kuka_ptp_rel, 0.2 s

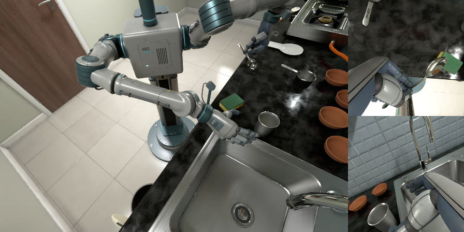R joints 108 5 71 81 81 14 -83, 539 294 1045, -23 84 -50, 96 27 0, 90, tips 15 -5 122, 21 99 120, 4 100 123, -12 100 119, -28 98 100. L joints 128 -3 -103 123 91 -128 18, 180 417 1071, 12 -84 -53, -3 -54 84, 0, tips 14 -41 121, 23 -53 121, 6 -54 122, -8 -28 65, -17 -31 57. Torso joints 759. Camera 821 68 1534, -58 -2 -81, 9 99 -9

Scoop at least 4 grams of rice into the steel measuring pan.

R: PTP_REL {A1 -1.32, A2 -2.38, A3 0.23, A4 -0.94, A5 -10.60, A6 0.74, A7 10.05}
L: PTP_REL {A1 1.27, A2 1.71, A3 2.40, A4 0.17, A5 -0.64, A6 -2.81, A7 7.13}
SET_torso({t1 1.6})
